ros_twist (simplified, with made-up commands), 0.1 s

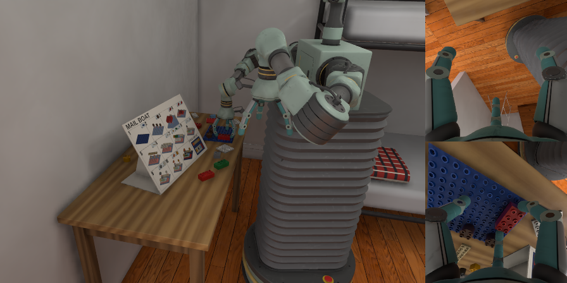R 367 -339 32, 0 -2 -100, 24 97 -2, 89, tips 0 -58 147, 39 30 147, -38 31 146. L 300 286 343, 0 0 -100, 0 -100 0, 142, tips 0 82 147, 71 -41 147, -71 -41 147. Base. Camera 482 1143 714, -3 -90 -44, -100 2 2

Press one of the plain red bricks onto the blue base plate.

right_twist: {linear: {x: 0.000, y: 0.000, z: 0.000}, angular: {x: 0.00, y: 0.00, z: 0.00}}
right_gripper: {position: 0.093}
right_thumb: {thumb_x: 0.000, thumb_y: 0.000, thumb_z: 0.000}
right_index: {index_x: 0.014, index_y: 0.027, index_z: 0.000}
right_middle: {middle_x: -0.025, middle_y: 0.005, middle_z: 0.000}
left_twist: {linear: {x: 0.000, y: 0.000, z: 0.000}, angular: {x: 0.00, y: 0.00, z: 0.00}}
left_gripper: {position: 0.142}
left_thumb: {thumb_x: 0.000, thumb_y: 0.000, thumb_z: 0.000}
left_index: {index_x: 0.000, index_y: 0.000, index_z: 0.000}
left_middle: {middle_x: 0.000, middle_y: 0.000, middle_z: 0.000}
cmd_vel: {linear: {x: 0.000, y: 0.000}, angular: {z: 0.00}}
